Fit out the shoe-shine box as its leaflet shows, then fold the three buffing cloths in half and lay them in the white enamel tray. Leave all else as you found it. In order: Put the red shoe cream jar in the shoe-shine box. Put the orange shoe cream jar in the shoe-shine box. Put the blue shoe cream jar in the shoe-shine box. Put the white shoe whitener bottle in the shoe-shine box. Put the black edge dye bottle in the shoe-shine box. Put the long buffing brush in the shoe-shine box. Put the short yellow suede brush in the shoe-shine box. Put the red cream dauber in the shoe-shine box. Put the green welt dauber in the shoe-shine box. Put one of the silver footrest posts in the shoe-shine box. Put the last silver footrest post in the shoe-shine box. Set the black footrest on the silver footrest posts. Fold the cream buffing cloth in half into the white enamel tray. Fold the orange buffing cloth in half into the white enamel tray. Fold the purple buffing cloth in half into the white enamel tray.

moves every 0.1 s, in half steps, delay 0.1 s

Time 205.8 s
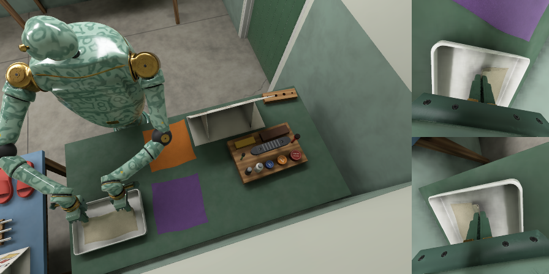C567 R354794263512591459475542587002e292719324 L403794277512591460525458413003e447741351

R496510515 L497512513
L497506508
L499502504
hold
hold
R500498500500500500510 L500498500500500500509
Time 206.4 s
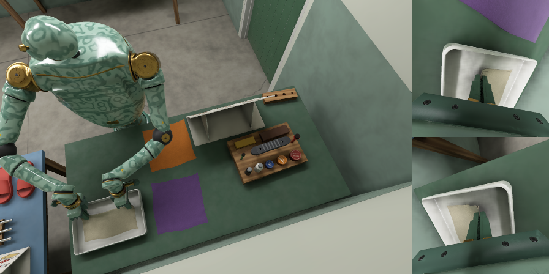C567 R353796266512591459475542587002e291721325 L402796280512591460525458413003e447743352

R500496500500500500518 L500496500500500500517
L499494502
R500496503
R500496507 L500496507
R496496512 L499496512
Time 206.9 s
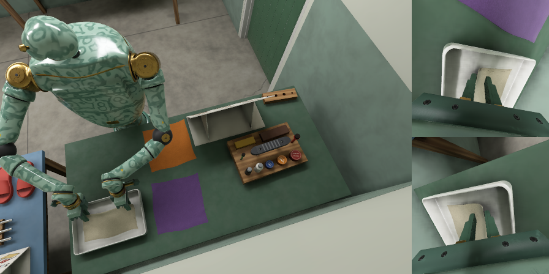C567 R353796266512591459475542587020e291720325 L402796280512591460525458413020e447743352

R495494516 L495494516
R494492518 L494492518e508502503
R494488521 L494488518
R495482519 L495482519
R494470518 L495470519
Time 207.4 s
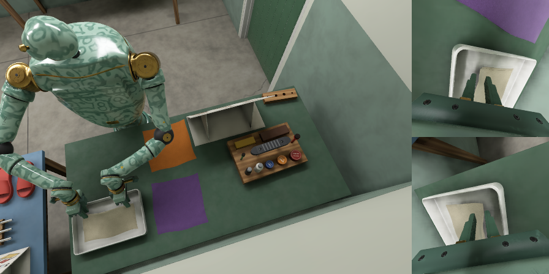C567 R352794270512591459475542587020e287720327 L401794283512591460525458413020e449744353

R495462516500500500503e480474500 L495462516500500500503
R496460515 L495460514
R496462512500500500506 L496462512500500500505
R496454512 L495454514
R495446516 L495446516
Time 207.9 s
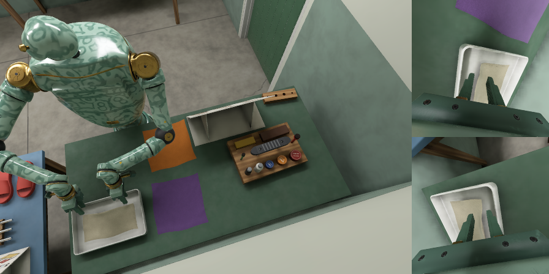C567 R351785274512590459475543587028e282714327 L400785287511591459525458413028e450744354

R496450515 L493450515
R496466512 L496466512
R498482506 L499482504
R500494503502500501503 L500494500500500500503
L500498500
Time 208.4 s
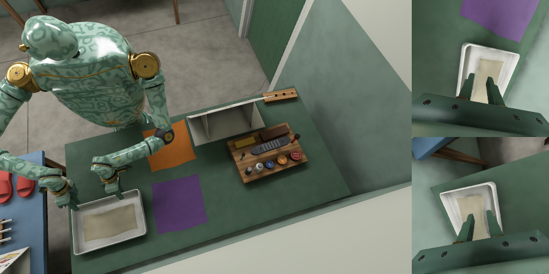C567 R350775277512590459475543587028e278710327 L399775290511591459525458413028e449744353

hold
hold
hold
hold
R494490505504496501500 L490490513504496501500
R489478511508492503503 L480480525509492505503
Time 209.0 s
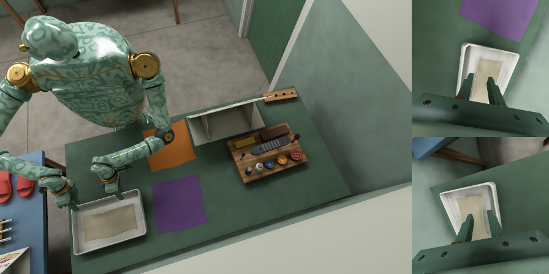C567 R350775277511591460474542587031e279709327 L399775290512591459525458413031e449743353

R481466518514488505500 L470468540514488505500
R477460523517484508500 L463460548517486508500e469490484
R475456523518482509500 L460456552518484509500e487462465
R473456525518484509504 L460456552520482507504e506434446
R473456525518484509500 L459454554520482507500e514414440
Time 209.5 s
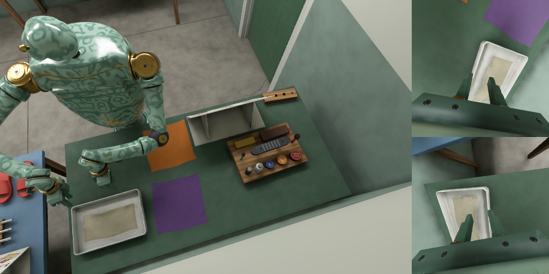C567 R344766281510596473461529587038e275703328 L390766301509596473538471412038e444741350

R473456525520482510500 L460454555520482507500e512406441
R472454524521482509500 L461454554521482509500e506404449
R473454525521484509505 L461454554521482509505e496416462
R472454524518484509500 L459454554520482510500
R473456525518484509500 L460456552520482510500
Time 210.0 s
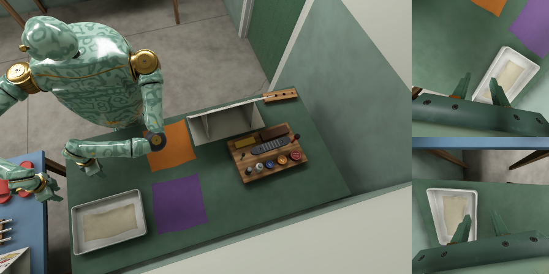C567 R337754288505599490447511584043e272694329 L379755315505599490553488416043e445719337

R477464520515486507500 L467464543517486508500
R485474513511490506500 L477474530514490505500
R492488507 L488486516
R498496503503498502500
L500500503
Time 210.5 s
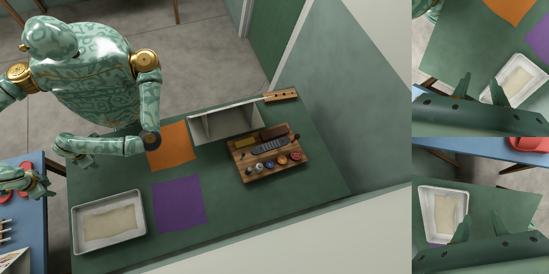C567 R333748291501600499439501579043e271689329 L373748322501600500561500421043e442710334

hold
R502498501
B500500506
B498500517
B496500530
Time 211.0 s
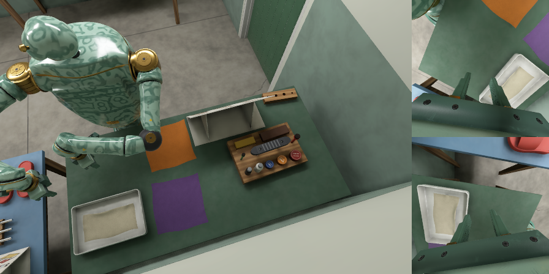C567 R334748291500600500438500578043e272689328 L374748322501600500562500421043e443710334

B495500542
B494499553
B492499563
B491499570
B491499576
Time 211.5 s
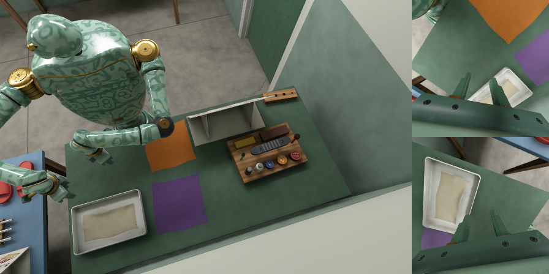C567 R356748288500600500425500566043e286689316 L390748327501600501575500434043e454710349

B491499579
B490499581
B490499580
B490499578
L499498502 B491499572
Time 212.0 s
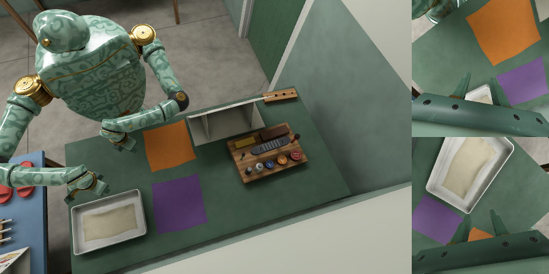C567 R391748293500600500409500542043e316689300 L413748340500600501590500457043e468710378

B492499565
B494500556
B495500545
B496500534
B497500521
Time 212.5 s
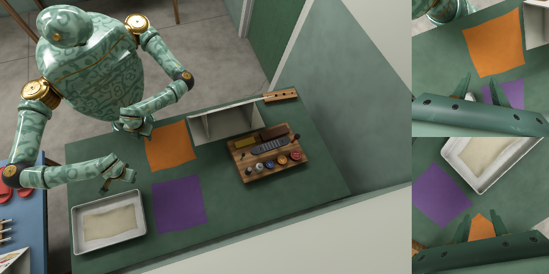C567 R415748303500600500403500523043e342689293 L427748353500600501597500477043e473710403

B499500509
hold
hold
hold
hold
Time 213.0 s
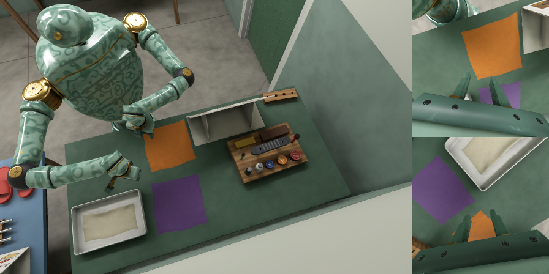C567 R418748304500600500402500520043e347689293 L428748354500600501598500479043e473710408

R510510510500496500500 L503510510500496500500
R524522521500490500500 L507524520500490500500
R537536534500484500500 L513536533500484500500
R547544541500482500500 L515544539500482500500
R549548545500480500500 L515548542500480500500e518540542
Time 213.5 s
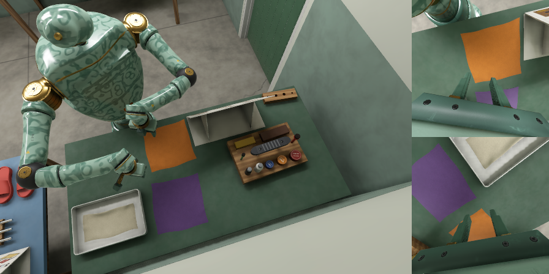C567 R423753309500600500401500512043e352692294 L430753359500600501599500487043e475713411

R550548546498480499500 L515550542500480500500e516542545
R551548545500480497500 L515548542500480500500e515540547
R551548545500480497500 L515548542500480500500
R549548545500480500500 L515550542500480500500
R549548545500480500500 L515550542500480500500
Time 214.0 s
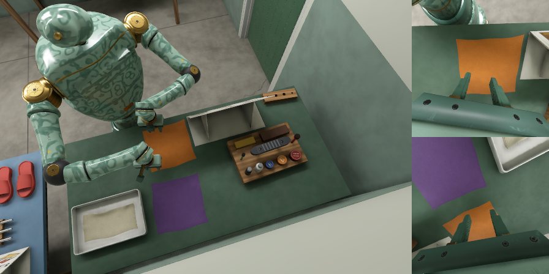C567 R436766321500600500400500494043e367700298 L433766370500600500600500505043e479723423

R551550545498480499500 L517550543500478500500
R551548545500480497500 L515548542498478499500
R551548545500480497500 L515548542498480499500e500538556
R548546542500480497500 L514546541500482500500e499536554
R539538535498484499500 L512538534500484500500e499528544
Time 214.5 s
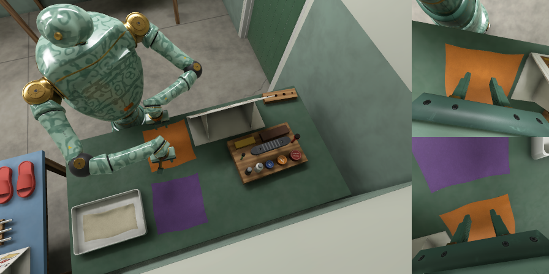C567 R449779333500600500403500476043e381710308 L437779381500600500597500524043e481732437

R527524524498490499500 L509526525500488500500e498516532
R514512511 L503514512
R505504504501498498500
hold
hold
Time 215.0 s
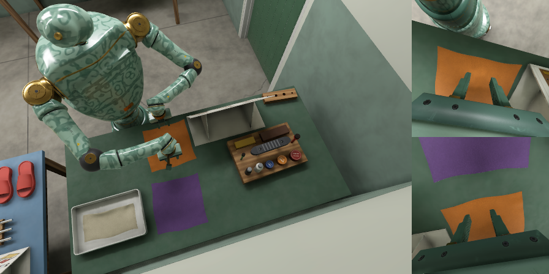C567 R454784337500600500405500469043e388714314 L439784385500600500595500531043e480736444

hold
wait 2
R499508502 L499510502
R499520502 L498522503
R498534503 L496534505501498498500
R496542502500498500500 L494542505
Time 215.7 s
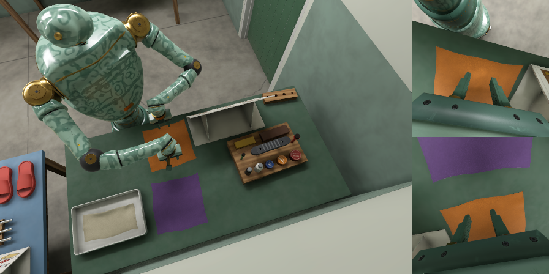C567 R454786337500600500405500469043e388715315 L439786385500600500595500530043e480738445

R496546502 L492546507
R496544502 L492544507
R499534502 L495536506500498500500
R499524502498498499500 L496526505
R499512502
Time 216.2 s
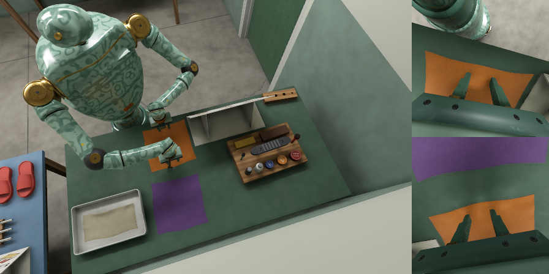C567 R454797337500600500405500469043e387722318 L437797387500600501595500532043e475743448

hold
L500498500
hold
L498500499
hold
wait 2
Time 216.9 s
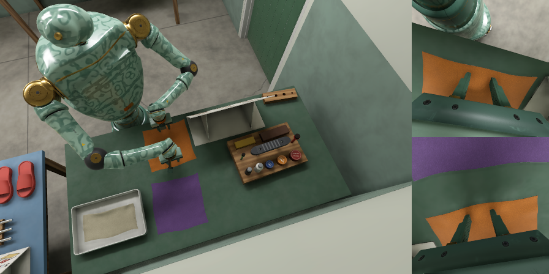C567 R454799337500600500405500468043e387722318 L437799387500600501595500532043e475744448

hold
L500500500
R500502500 L500502500
R500504500 L500506500
R500506503 L499506502
R500506503 L499506502
R499506502 L499506502
R499506502
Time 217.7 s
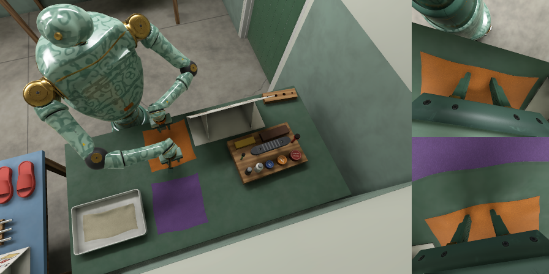C567 R454800337500600500405500468043e387723319 L437800387500600500595500532043e474744448

hold
R499506502502500501493 L499506502500500500493
hold
hold
hold
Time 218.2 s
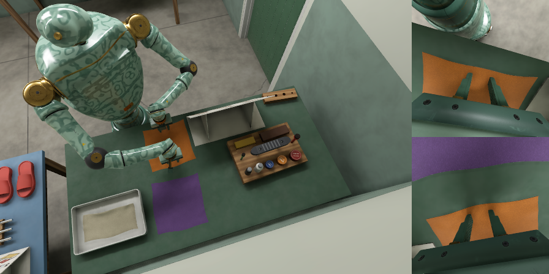C567 R454800338501600500405501468036e387723319 L437800387500600500595500532037e474745448

R499504502499500502493 L502506501501500498493
hold
R497506500
R497506500502500501500
R497506500502500501492 L502504501500500500492
hold
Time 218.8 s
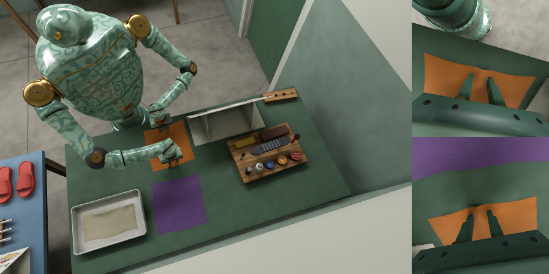C567 R454800338501600499405500468030e388723319 L437800386500600500595500532030e474745448

L502506501
hold
R497506500500500500493 L502506501501500498493
hold
hold
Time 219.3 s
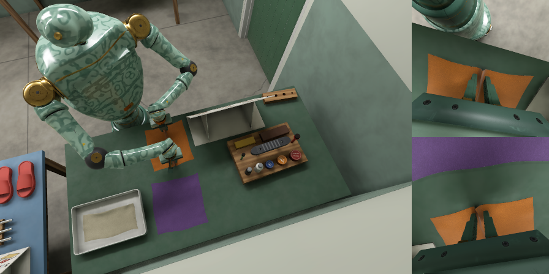C567 R454800338501600499405501468016e387723319 L437800386500600500595500532016e474745448

R498506499500500503500
R498506499500500503492 L500504503500498500492
R497506500502500501492 L502506501500498500492
R497506500500500500495 L502506501500500500495
hold
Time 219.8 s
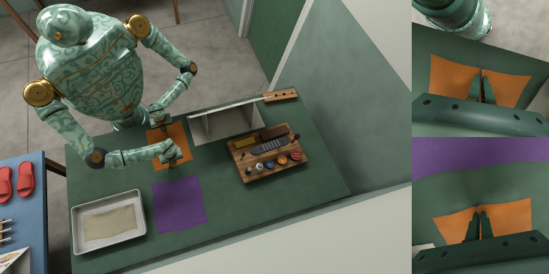C567 R454800338500600500405500468004e388723319 L437800386500600500595500532002e474745448

hold
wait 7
R498494499 L500494503
R498480499 L500482503
R500460500 L500468500
R499448502 L500456500
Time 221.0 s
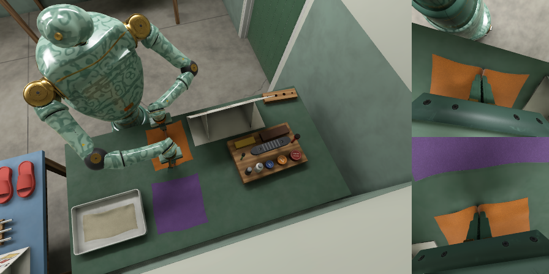C567 R454797337500600500405500468002e387722318 L437798387500600500595500532002e475744448

R497444500 L499452502
R498444499 L499452502
R500444500 L500454500
R500444500 L500454500
R497446498 L499454502
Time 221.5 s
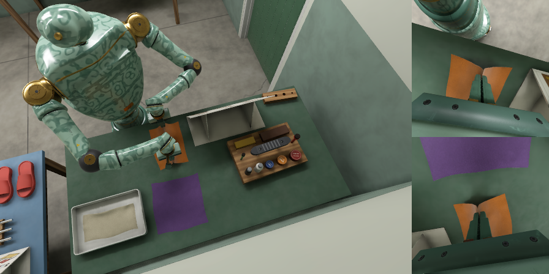C567 R454783338501600500405501468002e387715314 L437786387500600500595500532002e480737445

R492448494 L497452500e513472483
R487454487499506502500 L498454496
R480460480499510502500 L496458492
R472468474502514501500 L495462486500506500500
R466472469502516501500 L492464481500512500500
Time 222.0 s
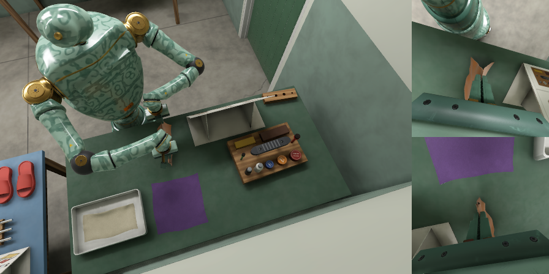C567 R451771335500600500404500472002e385707309 L437774385500600500595500532002e484729440

R461474465500516500500 L490466474502516501500
R461476462499516502500 L489468471502518501500
R461476462499516502500 L490470467500518500500
R462474464499516502500 L490472464500518500500e489486461
R461476465499516502500 L490472464500518500500e486488462
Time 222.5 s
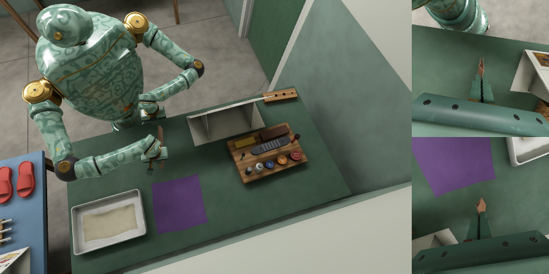C567 R441764326500600500401500486002e375702302 L435766378500600500598500518002e484723431

R462476464499518502500 L490472464500518500500
R461476465500518500500 L490470464500518500500
R463474466500516500500 L487470465500518500500
R463474466502516501500 L487472465500518500500
R462476468500516503500 L490472464500518500500
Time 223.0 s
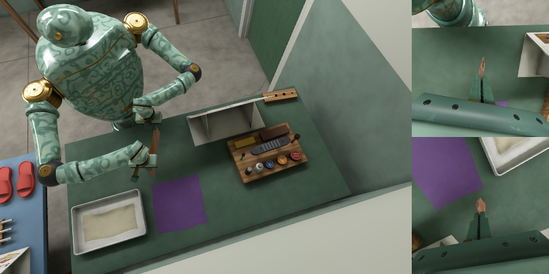C567 R432757317500600500400500500002e364697297 L432758368500600500600500502002e481718421

R463476466499516502500 L492472464500518500500
R463474466500516500500 L490470464497518500500e482488471
R463474466500516500500 L488470466497518500500e479490471
R463476469502514501500 L490472467500516500500
R470480474502512501500 L494478472500514500500
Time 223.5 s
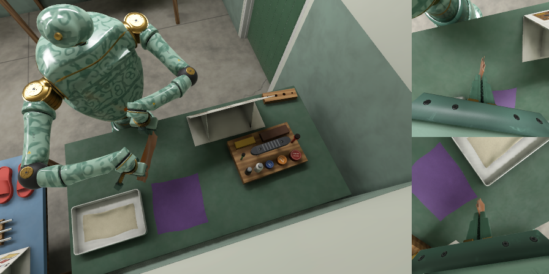C567 R422751308500600500401500515002e353693294 L430751359500600500599500486002e476714413

R479486481500510500500 L495486481500510500500
R489492491 L496492492
R497496498499502502500 L498496499
hold
hold
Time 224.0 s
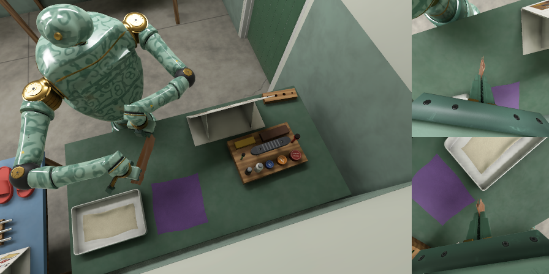C567 R419749304500600501402500520002e347691293 L429749355500600500598500480002e474711409

hold
hold
R499500502
B500500498
B501500489
